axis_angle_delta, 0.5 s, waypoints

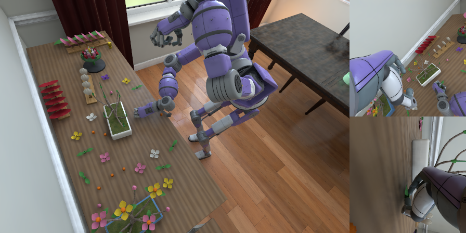R 587 -2 8, 42 -66 -63, 86 51 3, 2, tips 18 34 106, 18 58 108, 7 44 70, -10 41 62. L 456 72 507, 0 0 -100, -100 0 0, 26, tips 16 -18 107, 16 -75 107, 6 -43 74, -10 -40 66. Base. Camera 605 651 923, -21 -52 -83, -97 23 11

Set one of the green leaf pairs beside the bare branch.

right position: -0.1 0.2 1.4; rotation: 0.86 0.51 0.02 19.7; gripper: 0.0; thumb: 0.0 0.1 0.0; index: 0.0 -0.2 -0.1; middle: 0.0 0.1 0.0; ring: 0.0 0.0 0.0
left position: 0.0 0.0 0.0; gripper: 2.6; thumb: 0.0 0.1 0.0; index: 0.0 0.0 0.0; middle: 0.0 0.0 0.0; ring: 0.0 0.0 0.0
base: 0.0 0.0 0.0
